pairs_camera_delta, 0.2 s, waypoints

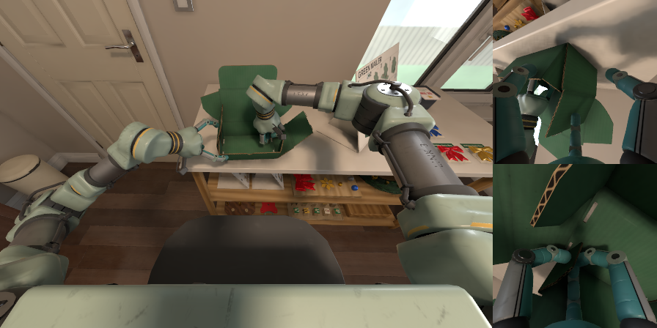R 92 -110 675, 19 38 91, -98 12 16, 1, tips 0 -15 132, 4 2 130, -6 1 131. L -117 -75 578, 50 -12 86, -83 20 51, 110, tips 0 60 147, 62 -35 147, -52 -28 146. Base. Head 0 52. Camera 490, 0 -62 -78

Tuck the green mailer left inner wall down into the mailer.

R: position x=-1 y=+9 z=+8 rotation rx=-1.4 ry=+0.3 rz=-0.1 grip=-1 thumb thumb_x=+0 thumb_y=+15 thumb_z=-9 index index_x=-15 index_y=-8 index_z=-14 middle middle_x=+18 middle_y=-8 middle_z=-15 | L: position x=+2 y=-7 z=+4 rotation rx=-0.2 ry=-0.2 rz=-0.4 grip=-33 thumb thumb_x=+0 thumb_y=-9 thumb_z=+1 index index_x=-27 index_y=+15 index_z=-1 middle middle_x=+21 middle_y=+10 middle_z=-1 | base forward=+0 left=+0 turn_left=+0.0 | head pan=+0.1 tilt=+0.0
